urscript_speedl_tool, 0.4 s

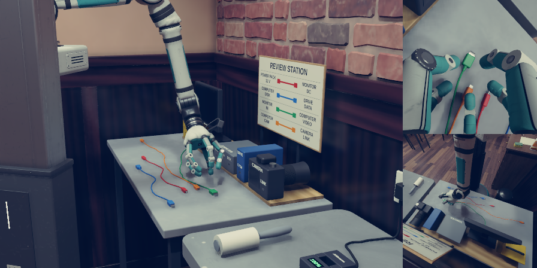R 17 477 1437, 26 75 -60, -96 20 -17, 55, tips 0 -35 147, 34 -11 146, 21 29 147, -21 28 146, -34 -11 146. Base. Camera 550, 0 24 97, 100 1 0

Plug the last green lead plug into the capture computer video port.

speedl(in_tool([0.010, -0.001, 0.036, 0.02, 0.00, 0.00]), a=5)
rq_move(167)
set_thumb([0.000, 0.000, 0.000])
set_index([0.000, 0.000, 0.000])
set_middle([0.000, 0.000, 0.000])
set_ring([0.000, 0.000, 0.000])
set_little([0.000, 0.000, 0.000])
set_base([0.000, 0.000, 0.000])
